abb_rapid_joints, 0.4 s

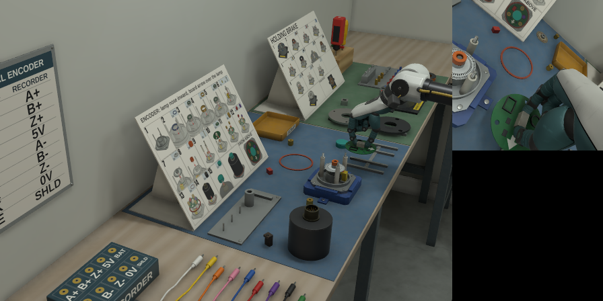R joints 7 55 81 59 -54 -8, 456 -571 97, 0 0 -100, 100 -2 0, 8, tips 15 31 124, 15 63 125, 7 44 64, -10 41 57, -22 41 51. Torso joints 453. Base. Camera 150 844 797, 40 -79 -46, -89 -46 0
MoveAbsJ [6.6,55.3,81.0,59.0,-54.4,-7.7], vmax, fine, tool0;
g_MoveTo 7.9;
Set_thumb [15.2,30.6,124.0];
Set_index [15.2,62.9,125.1];
Set_middle [6.7,44.1,63.6];
Set_ring [-9.8,41.4,56.6];
Set_little [-22.0,41.5,51.2];
Set_torso [452.7];
Set_base [0.0,0.0,0.0];

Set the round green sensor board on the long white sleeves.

MoveAbsJ [8.6,49.1,96.0,46.0,-65.5,6.2], vmax, fine, tool0;
g_MoveTo 0.0;
Set_thumb [16.1,40.1,121.5];
Set_index [16.7,53.1,122.4];
Set_middle [6.7,44.5,63.2];
Set_ring [-9.9,42.7,55.6];
Set_little [-21.6,41.4,51.1];
